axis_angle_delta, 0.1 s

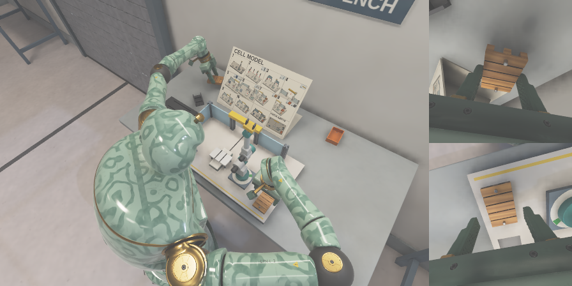R 419 -72 62, 0 0 -100, -49 87 0, 72. L 480 674 42, 28 -20 -94, 59 81 0, 55. Base. Camera 173 -345 909, 14 56 -82, 94 -34 -7

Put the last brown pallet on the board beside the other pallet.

right position: 0.0 0.0 0.0
left position: 0.0 0.0 2.5; rotation: -0.98 0.12 -0.16 0.1; gripper: 4.4
base: 0.0 0.0 0.0
